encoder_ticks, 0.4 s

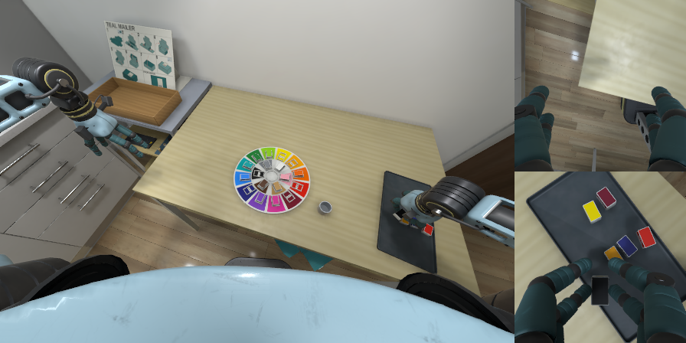R joints 73 104 -104 133 -135 69 11, 326 -464 85, 22 -36 -91, -85 -53 1, 17, tips 19 -17 131, 19 17 131, -19 18 131, -19 -18 132. L joints 107 81 -108 98 -88 88 -73, 439 443 195, 0 0 -100, 0 -100 0, 112, tips 19 66 131, 19 -66 131, -19 -66 131, -19 66 131. Torso joints 680. Base. Camera 120 3 612, 52 3 -85, 5 -100 0
2881,3227,869,3558,510,2829,2172,17,19,-17,131,19,17,131,-19,18,131,-19,-18,132,3262,2970,816,3164,1050,3049,1212,112,19,66,131,19,-66,131,-19,-66,131,-19,66,131,680,0,0,2048

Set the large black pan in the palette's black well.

2907,2926,925,3442,591,3006,2377,17,19,-17,131,19,17,131,-19,15,131,-19,-14,130,3262,2972,816,3165,1050,3049,1212,112,19,66,131,19,-66,131,-19,-66,131,-19,66,131,680,0,0,2048
